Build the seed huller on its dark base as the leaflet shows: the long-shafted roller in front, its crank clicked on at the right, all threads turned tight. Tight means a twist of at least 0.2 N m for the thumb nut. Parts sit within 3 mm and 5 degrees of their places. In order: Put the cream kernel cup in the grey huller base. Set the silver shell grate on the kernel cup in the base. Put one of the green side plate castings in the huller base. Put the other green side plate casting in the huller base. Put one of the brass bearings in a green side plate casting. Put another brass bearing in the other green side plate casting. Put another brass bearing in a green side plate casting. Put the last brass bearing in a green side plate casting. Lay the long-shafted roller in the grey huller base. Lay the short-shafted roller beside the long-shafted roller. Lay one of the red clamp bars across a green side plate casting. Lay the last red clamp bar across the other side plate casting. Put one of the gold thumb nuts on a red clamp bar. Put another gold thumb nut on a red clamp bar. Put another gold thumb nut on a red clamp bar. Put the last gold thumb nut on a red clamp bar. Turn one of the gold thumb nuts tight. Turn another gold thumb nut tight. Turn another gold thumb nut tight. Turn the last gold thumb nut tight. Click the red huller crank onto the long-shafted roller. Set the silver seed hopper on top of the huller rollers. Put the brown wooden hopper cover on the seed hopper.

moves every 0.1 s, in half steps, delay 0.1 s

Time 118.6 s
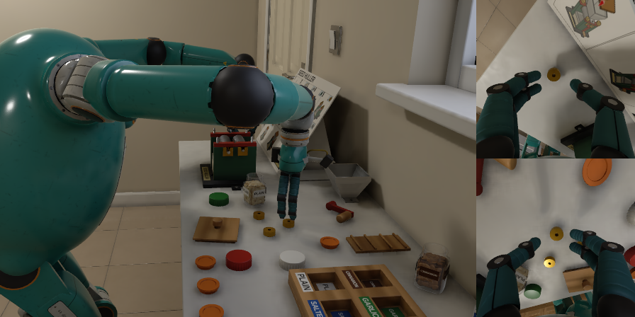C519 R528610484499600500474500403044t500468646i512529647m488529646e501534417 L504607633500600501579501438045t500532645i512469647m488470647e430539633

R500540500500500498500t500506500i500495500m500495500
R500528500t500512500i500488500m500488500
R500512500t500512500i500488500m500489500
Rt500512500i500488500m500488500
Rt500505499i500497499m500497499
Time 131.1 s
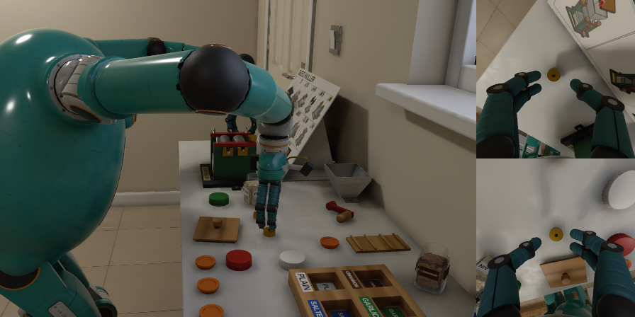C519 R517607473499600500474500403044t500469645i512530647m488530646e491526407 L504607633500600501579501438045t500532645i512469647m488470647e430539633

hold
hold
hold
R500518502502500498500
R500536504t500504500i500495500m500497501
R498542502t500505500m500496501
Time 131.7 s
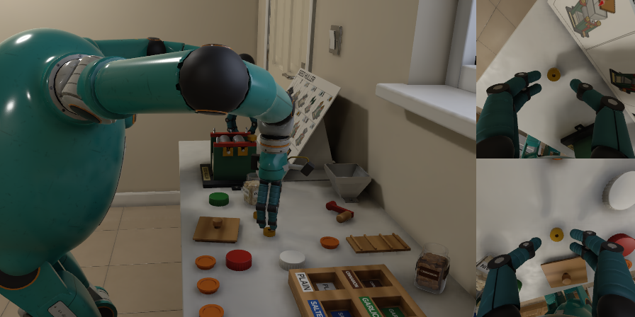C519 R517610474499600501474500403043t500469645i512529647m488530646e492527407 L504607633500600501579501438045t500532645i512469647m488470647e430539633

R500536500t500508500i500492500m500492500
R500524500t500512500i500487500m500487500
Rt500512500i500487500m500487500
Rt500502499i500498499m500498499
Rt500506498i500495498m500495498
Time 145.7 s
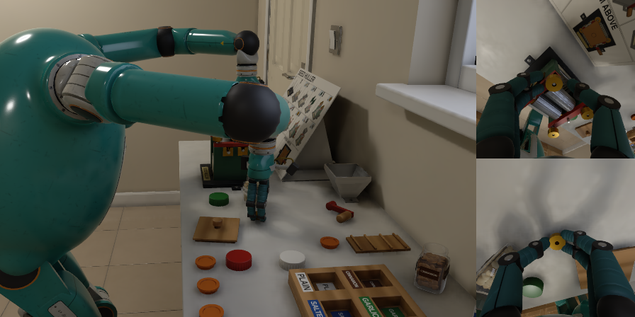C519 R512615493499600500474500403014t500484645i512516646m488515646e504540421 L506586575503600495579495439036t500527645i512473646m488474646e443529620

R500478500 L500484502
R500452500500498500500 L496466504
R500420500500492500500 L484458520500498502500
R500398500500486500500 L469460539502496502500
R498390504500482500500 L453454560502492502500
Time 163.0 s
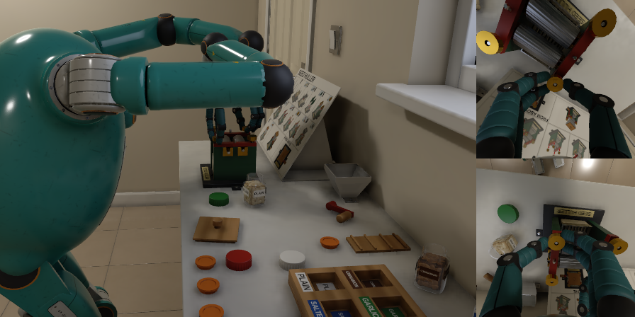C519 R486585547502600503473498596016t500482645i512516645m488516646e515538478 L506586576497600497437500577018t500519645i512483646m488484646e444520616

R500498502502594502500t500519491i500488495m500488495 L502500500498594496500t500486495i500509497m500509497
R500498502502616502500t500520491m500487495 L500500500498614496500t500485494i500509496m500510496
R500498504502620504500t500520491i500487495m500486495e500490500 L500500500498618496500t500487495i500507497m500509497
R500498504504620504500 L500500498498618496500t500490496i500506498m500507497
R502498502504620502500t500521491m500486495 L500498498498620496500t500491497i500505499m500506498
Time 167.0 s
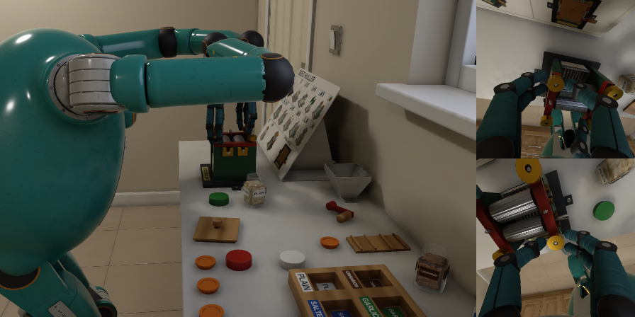C519 R486585547501600503510503401027t500477646i512521647m488521646e515536478 L506586576497600497549499413028t500523645i512478646m488478647e445528617

R500500500498380496500 L500500500502380504500
R500500500498382496500 L500498500504380504500
R500500500498382496500 L500498500504380504500
R500500500498382496500 L500500500502382504500
R500500500498380496500 L500502500502382504500
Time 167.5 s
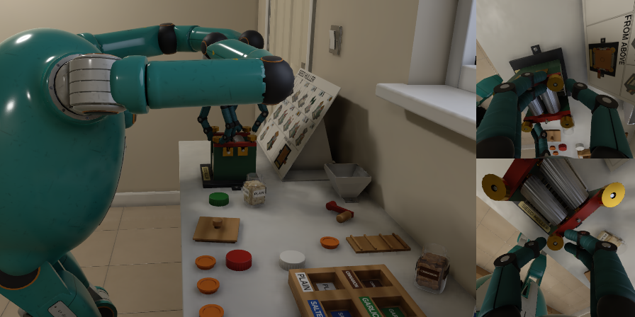C519 R486585547502600503594499465027t500477646i512521647m488521646e515537478 L506586575497600497600503506028t500523645i512478646m488478647e445526617

R500500500496382496500 L500500500502382504500
R500500500496380496500 L500498500502380504500e498482498
R500500500498382498500 L500500500502382504500
R500500500498382498500 L500500500504382504500
R500500500498382496500 L500500500502382504500
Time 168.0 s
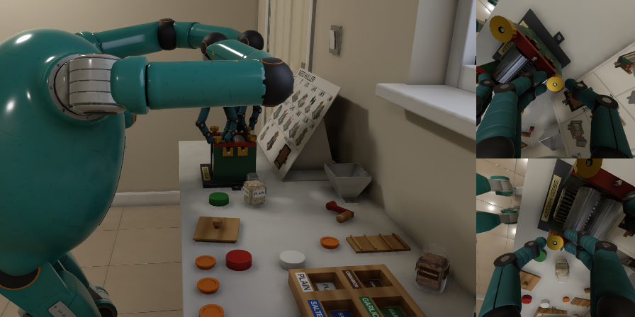C519 R486585547502600503573497569027t500477646i512521647m488521646e515538478 L506586576497600497539504592028t500523645i512478646m488478647e445523617

R500500500498382496500 L500498500502382504500
R498500500498382496500 L500500500502382504500
R500500500498388496500e500494500 L500500498502390504500
R500500500498430498500 L500500500502430502500
R500500500498474500500 L500500500
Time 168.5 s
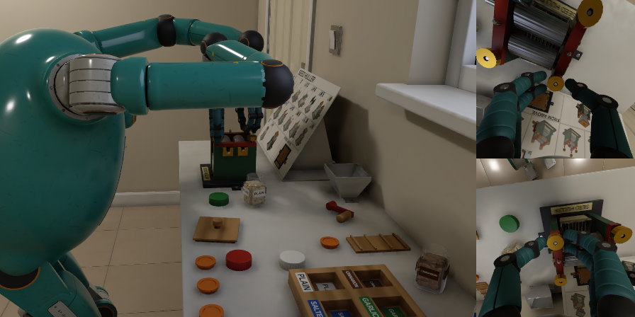C519 R486585547502600503477497597027t500477646i512521647m488521646e515538478 L506586576497600497441501580028t500523645i512478646m488478647e444520616

L500500500500496500500
hold
Rt500505500i500496500m500497501 Lt500496500i500504500m500504500
Rt500506500i500495500m500496501 Li500505500m500505500
Ri500495500m500496500 Lt500496500m500505500
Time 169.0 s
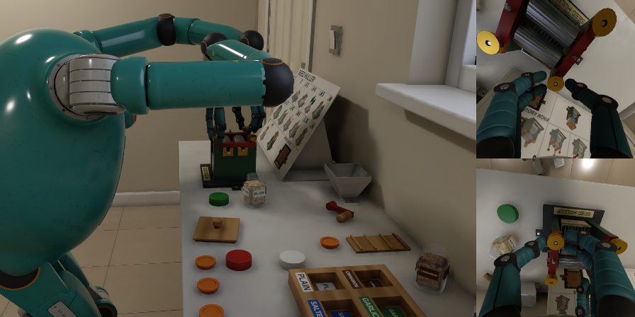C519 R486585547502600502472498596024t500479646i512520647m488520647e515538478 L506586576498600497437501577024t500522645i512480647m488480647e444520616

Rt500503498i500499499m500498499 Lt500498499i500501499m500501499
Rt500509496i500496498m500495498 Lt500491497i500506498m500506498
Rt500512495i500493497m500493497 Lt500485494i500510496m500510496
R500498502502508500500t500516493i500490496m500491496 L500500500500508500500t500490496i500506498m500506498
R500498502502550502500t500520491i500486495m500488495 L500500498498550498500t500488495i500507497m500506497
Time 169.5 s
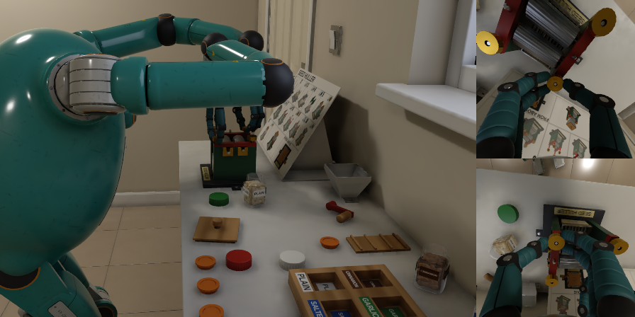C519 R486586547502600503475498597017t500482645i512516646m488515645e515538478 L506586576497600497439500579016t500518645i512484646m488486645e444520616

R500498502502594502500t500521490 L500500498498594496500t500487495i500509497m500507497
R498498502502614502500t500522490i500484494m500487495 L500498500498614496500t500484494i500511496m500509497
R500498502504620502500 L500498500498620496500t500482492i500513495m500511496
R500496502504620504500 L500500498498618496500t500480491i500515494m500513495
R500496502504620504500 L500498498498618496500m500514494
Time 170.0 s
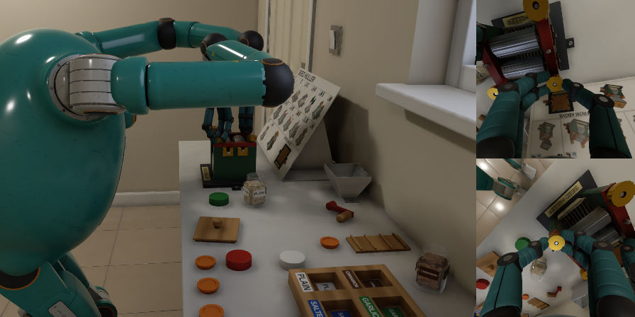C519 R485586547502600503567497574015t500483645i512516646m488514645e515538478 L506586576498600497533503594015t500517644i512484645m488486645e444524617

R502498502502622504500 L500498498498620498500t500479491i500516494m500515494
R502498502502620502500t500520491i500485494m500488496 L500498500498620498500t500480491i500515494m500514494
R502496502502622502500e500488500 L498498500498620496500e500504500
R502496502504620502500 L498498500496618496500t500482492i500514495m500513495
R502498502504622502500 L498498500496620496500i500513495m500512495
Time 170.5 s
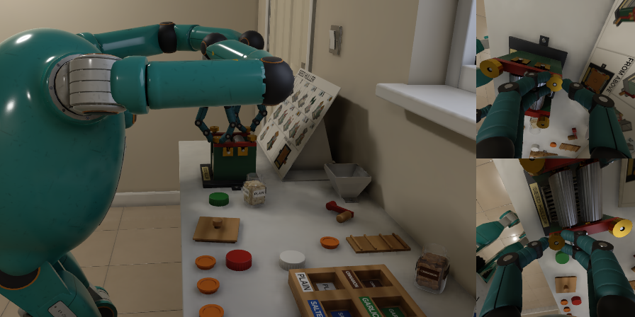C519 R485586547501600503596499472015t500482645i512516646m488514645e515537478 L507586575497600497599503511014t500517644i512485645m488486645e445526617

R504498500502622502500t500519492i500486495m500490496 L498498502498620496500t500483493
R504496500502622504500i500487495 L498498502498618496500
R502496500502620504500 L498498502498618496500i500512496m500511496
R502498500502620502500t500519492m500491497 L498498502498618496500t500483493
R502498500502620502500 L500498502498618496500t500484493i500511496
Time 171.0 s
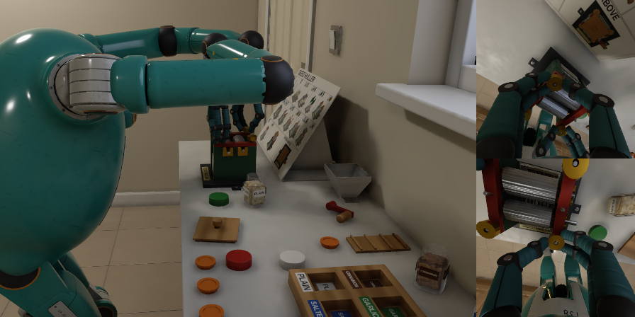C519 R485586547501600502517502401015t500482645i512516646m488514645e515536478 L506586575498600497554499416015t500518645i512485645m488486645e445529617

R502496498504620502500t500518493i500488496m500492497e500488496 L500500502498618496500m500510496
R502496498504622502500t500517493i500489496 L500500502498620496500t500485494i500510497
R502498498502620504500 L500498502498620496500m500509497
R502498498502618504500t500516493i500490496m500493497 L500498502498618496500
R500498498502618504500t500515494m500494498 L500500502496618496500t500485494i500509497m500508497
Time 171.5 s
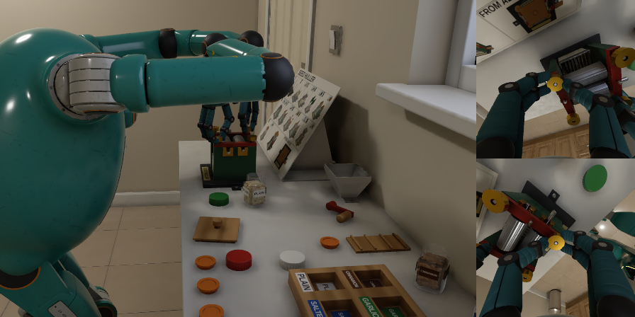C519 R486586547501600503419503442016t500482645i512516646m488515645e515535478 L506586575498600497448497414015t500518645i512485646m488486645e445531617

R500498498502620502500i500491497 L500500502496620496500t500486494i500508497
R500498498502618502500 L502498502498618496500t500487495m500507498
R500498500502618504500t500514494e500488500 L502498502498618496500i500507498m500506498
R500498500502620504500 L502498502498620496500e500498500
R498496500502612504500t500511496i500493498m500495499 L500498502498612496500t500491496i500505498m500505498
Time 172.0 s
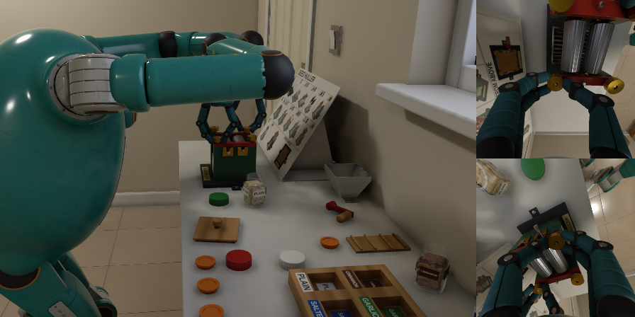C519 R486586547502600503417500556016t500482645i512516646m488515645e515533478 L506586575498600497402498519015t500518645i512485646m488486646e445533618

R498496500502570502500t500504499i500498499m500498499 L500498500498570498500t500497499i500502499m500502499
R498498500500516500500t500499500i500501500m500501500 L502500500500516500500t500501500i500500499m500499500
R498498500500454498500t500498500i500502500m500502500 L500500500502452502500t500502500i500498500m500498500
R500498500498406498500t500497500i500503500m500503500 L500498500502406502500t500503500i500497500m500496500
R500500500498386496500m500503500 L500500500502386504500i500497500
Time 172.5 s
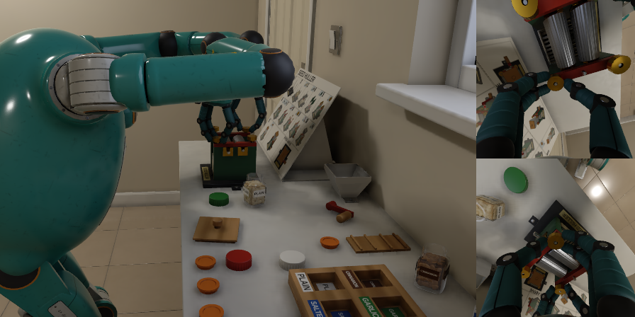C519 R486585547502600503410500543021t500479646i512518646m488517646e515533477 L506586576498600497400498503021t500521645i512483646m488484646e445532618

R500500500498380496500 L500500500502382504500t500502500
R500500500498380496500i500501500m500502500 L500500500502380504500t500501500i500498500m500497500
R500500500498382496500i500501500 L500500500502380504500i500498501m500497501
R500500500498382496500t500499499i500501500m500502500 L500500500502382504500i500498501m500497501
R500500500496380496500i500501500 L500500500504380504500e500486498
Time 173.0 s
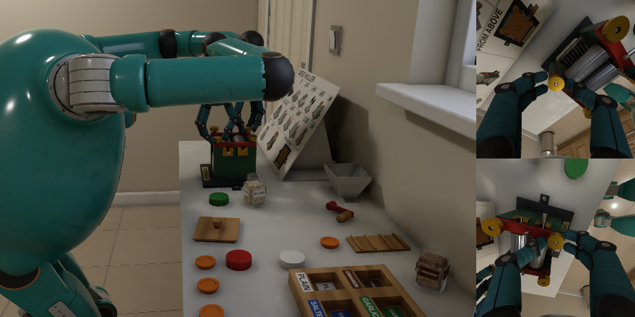C519 R486585547502600503422503438025t500478646i512521646m488520646e515535478 L506586576498600497453496412026t500523645i512479646m488480646e445531618

R500500500496382496500t500499500i500501500m500502501 L500500500504382504500i500499500
R500500500498382496500 L500498500502382504500m500499500
R500500500498380496500 L500500500502380504500
R500500500498380496500 L500500500502380504500
R500500500498382498500 L500500500502382504500
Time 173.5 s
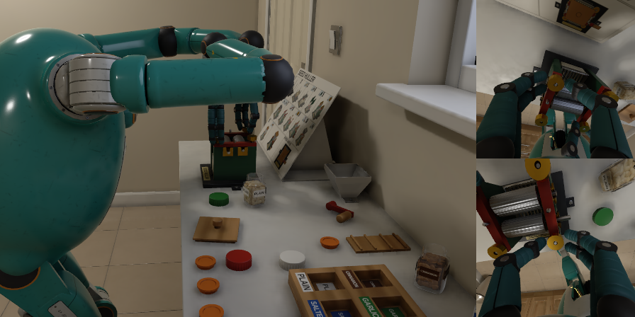C519 R486585547502600503522502402028t500477646i512521646m488522647e515536478 L506586575497600497559499419027t500523645i512478646m488478646e445529617

R500500500498382498500 L500500500502382504500
R500500500498380496500e500496500 L500500500504382504500
R500500500498382496500 L500500500504382504500
R500500500498382496500 L500498500502380504500
R500500500498380496500 L500498500502380504500e498484498
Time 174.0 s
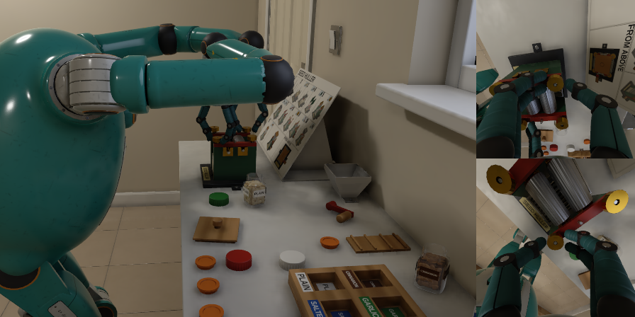C519 R486585547502600503597499475028t500477646i512521646m488522647e515537478 L506586575497600497599503516027t500523645i512478646m488478646e445527617

R500500500498380496500 L500500500502382504500
R500500500496380496500 L500500500502380504500
R500500500496382496500 L500502500504382504500
R500500500498380498500 L500498500504380504500
R500500500498380498500 L500500498502380504500
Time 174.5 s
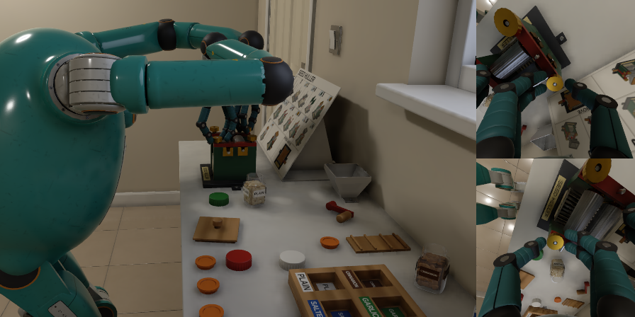C519 R486585547502600503565497576028t500477646i512521646m488522647e515538478 L506586576497600498529503596027t500523645i512478646m488478646e445523616

R500500500498380496500 L500500500502380504500
R500500500498382496500 L500498500502382504500
R500500500498390496500 L500500500502388504500
R500500500498432498500 L500500500502432502500
R500500500498474500500 L500500500500476500500
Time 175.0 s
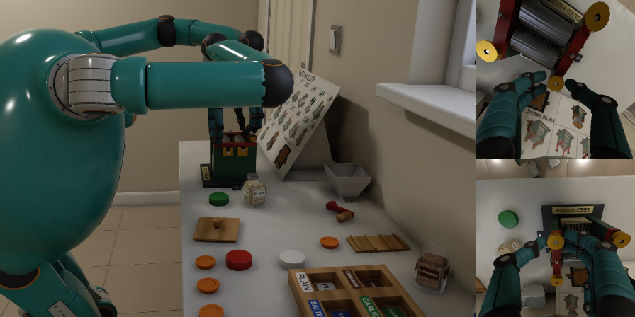C519 R486585547502600503475498597028t500477646i512521646m488522647e515538478 L506586575497600497438500578027t500523645i512478646m488478646e444521616

R500500500500496500500 L500500500500496500500
hold
hold
Rt500504500i500496500m500495500 Lt500496500i500504500m500504500
Rt500505500 Lt500495500i500505500m500505500
Rt500505500i500496500m500495500 Lt500495500
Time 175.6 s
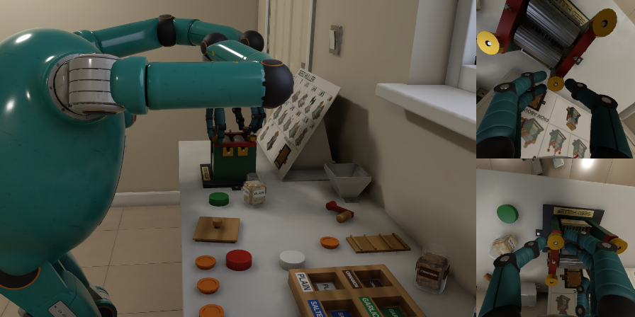C519 R486585547502600503473498596024t500479646i512520646m488520647e515538478 L506586576497600497436500577024t500521646i512480646m488480647e444521616

Rt500503499m500497499 Lt500497498i500501499m500501499
Rt500510496i500494498m500493497 Lt500490496i500506498m500506498
Rt500517493i500489496m500488495 Lt500484493i500510496m500510496
R500498502500508500500t500514494i500491496m500491496 L500498500500508500500t500478490i500514494m500514494
R500498502502548502500t500515494i500491497m500491497 L502498498498550498500t500478489i500514494m500514494
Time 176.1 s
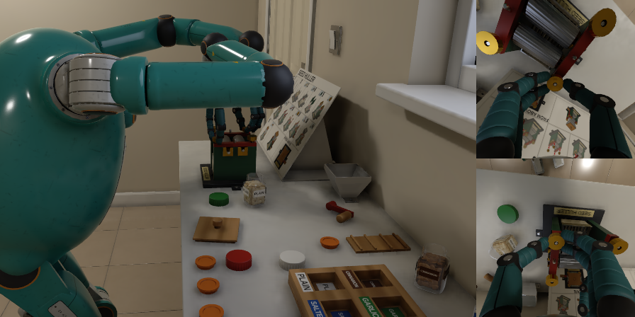C519 R486586547502600503474498596015t500483645i512515646m488515645e515538478 L506586576497600497437500578017t500518645i512484645m488485645e444521616

R500498502502594502500t500514494 L502498498498594496500t500477489i500516494m500516494
R500498502502616504500 L500498498496616496500m500515494
R500498502502620504500e500490500 L500498498496620496500t500477489i500517493
R500498502504622502500i500492497m500492497 L500498498498620496500
R500498502504620502500 L500498498498620496500e500504500
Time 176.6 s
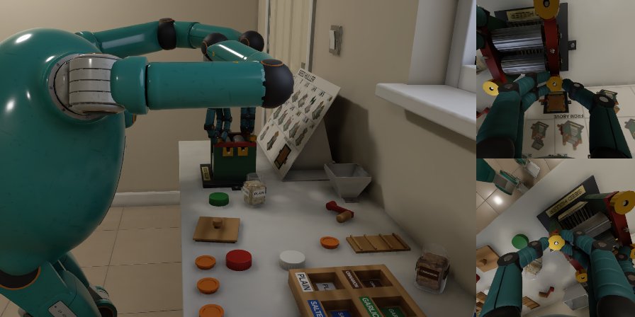C519 R485586547501600502559497581015t500483645i512515646m488514645e515537478 L506586576497600497523503597015t500517644i512484646m488485645e445524617

R502498502504620504500 L498498498498620496500t500479490i500517493
R502498502502622504500 L498498500498620496500
R502498502502622504500t500513495i500493498m500493498 L498498500496620496500
R502498500502622502500 L498498500496620498500t500479491i500516494m500513495
R502498500502620502500 L498498502498618496500
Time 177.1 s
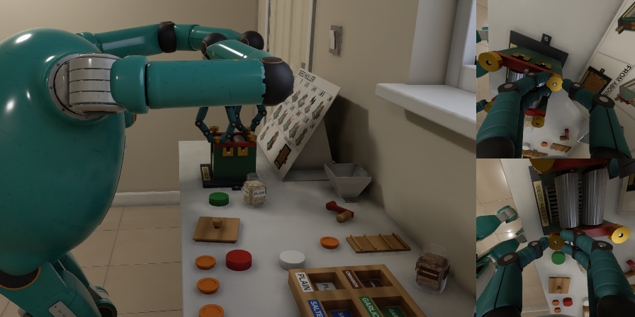C519 R485586547501600503599499483015t500483645i512515646m488514645e515537478 L507586575498600497597503522015t500517644i512484645m488486645e445527617

R502498500502620502500t500512495i500493497 L498498502498620496500
R502498500502620504500i500494497m500494498 L498498502498618496500
R502498500502620504500t500511495e500490498 L498498502498618496500t500480491i500515494m500513495
R502498500502620502500i500495498m500495498 L498498504498618496500t500481492i500514495m500512495
R502498500502620502500t500512495i500494498m500494498 L500498504498618496500t500482492i500513495
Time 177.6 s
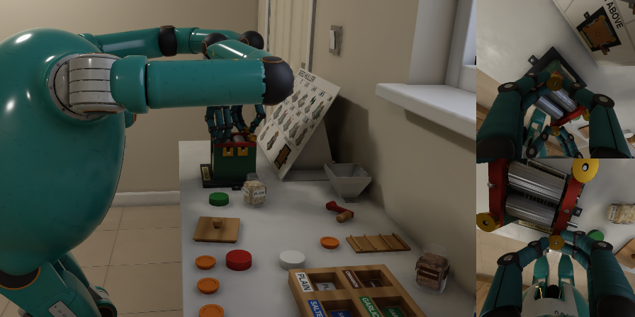C519 R485586547501600503528502404015t500482645i512515645m488514646e515536478 L506586575497600497563499422016t500518645i512484645m488486646e445529617

R502498500502622504500t500513495 L500498504498620496500m500511495
R502498498502622504500t500514494i500492497m500493497 L500498504498620496500t500483493m500510496
R500498498502620502500t500515494i500491497m500491497 L500498504498620496500i500512496
R500498498502618502500 L502498502496618496500
R500498500502620502500e500488500 L502498502496618496500
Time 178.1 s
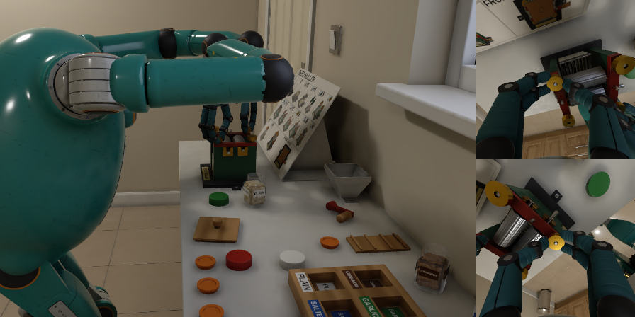C519 R486586547502600502425503433015t500482645i512515645m488514645e515536478 L506586575498600497457497410016t500518645i512485645m488486645e445531617

R500498500504618504500 L502498502498618496500i500511496m500509497
R500496500504618504500 L502498502498620496500t500483493
R500496500502618504500 L502498502498620496500
R498498500502620504500t500513495i500492498m500492498 L502498502498618496500t500484493i500510496m500508497
R498498500502612502500t500510496i500494498m500494498 L502498500498610496500t500488495i500508497m500506497
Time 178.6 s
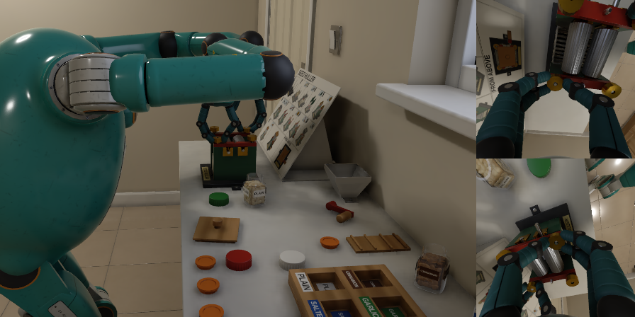C519 R486586547501600503407500537015t500483645i512515646m488514646e515534477 L506586576497600497400497498016t500518645i512485645m488486645e445533618

R500498500502568502500t500504499i500498499m500498499 L502498500498568498500t500496498i500503499m500502499
R500498502500516500500t500499500i500501500m500501500 L500498500498516500500t500501500i500499500m500499500
R500498500498454498500t500498500i500502500m500502500 L500498500500454502500t500502500i500498500m500498500e500490500
R500498500498406496500t500497500i500503500m500503500 L500498500502406502500t500503500i500497500m500497500
R500498500498386496500i500503500m500503500 L500498500504386504500
